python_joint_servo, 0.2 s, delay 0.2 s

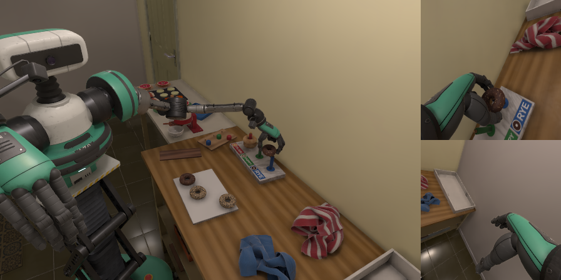R joints -5 132 36 100 117 -71 33, 448 -262 537, 0 0 -100, 100 0 0, 96, tips 15 -12 123, 21 106 124, 4 106 125, -13 107 122, -28 104 102. L joints 18 58 3 75 49 -65 8, 500 601 149, 0 1 -100, -93 -37 0, 60, tips 16 -10 125, 23 -85 126, 6 -86 125, -10 -42 59, -22 -41 54. Torso joints 372. Base. Camera 785 -367 841, -44 71 -55, 85 53 0
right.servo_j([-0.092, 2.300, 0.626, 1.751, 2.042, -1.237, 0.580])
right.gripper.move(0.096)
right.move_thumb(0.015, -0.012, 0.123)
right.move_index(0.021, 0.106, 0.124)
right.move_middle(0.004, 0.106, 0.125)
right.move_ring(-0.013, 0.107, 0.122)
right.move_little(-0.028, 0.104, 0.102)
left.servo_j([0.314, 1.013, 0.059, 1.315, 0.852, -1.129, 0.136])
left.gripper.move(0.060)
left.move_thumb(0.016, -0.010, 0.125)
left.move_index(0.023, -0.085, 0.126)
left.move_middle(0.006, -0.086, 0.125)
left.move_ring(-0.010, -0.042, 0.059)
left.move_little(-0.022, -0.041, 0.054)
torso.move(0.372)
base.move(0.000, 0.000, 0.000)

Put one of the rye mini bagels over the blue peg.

right.servo_j([-0.091, 2.299, 0.626, 1.752, 2.043, -1.239, 0.580])
left.servo_j([0.455, 0.977, -0.015, 1.146, 0.843, -1.081, 0.035])
left.gripper.move(0.044)
left.move_thumb(0.016, -0.015, 0.125)
left.move_index(0.023, -0.083, 0.126)
left.move_middle(0.006, -0.082, 0.125)
left.move_ring(-0.010, -0.041, 0.060)
left.move_little(-0.021, -0.040, 0.054)
base.move(0.000, 0.000, -0.001)
